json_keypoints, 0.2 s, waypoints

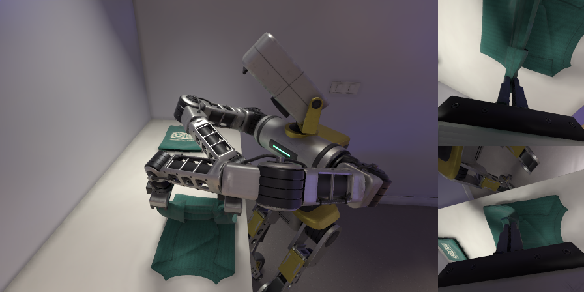R 296 2 182, -19 -27 -94, 54 77 -33, 3. L 474 -125 182, -6 -36 -93, 54 77 -33, 7. Base. Camera 584 388 685, -45 -74 -50, -86 51 2
{"right": {"points": [319.0, 35.1, 295.2, 290.1, -6.6, 185.9, 302.5, 11.2, 178.2]}, "left": {"points": [481.0, -82.6, 293.6, 480.9, -115.0, 177.3, 466.4, -135.7, 186.2]}, "base": [0.0, 0.0, 0.000]}

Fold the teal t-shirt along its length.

{"right": {"points": [333.8, 55.1, 272.7, 301.2, 8.3, 166.4, 313.8, 26.5, 157.2]}, "left": {"points": [495.8, -62.8, 271.2, 491.9, -100.2, 156.5, 477.8, -120.2, 166.6]}}
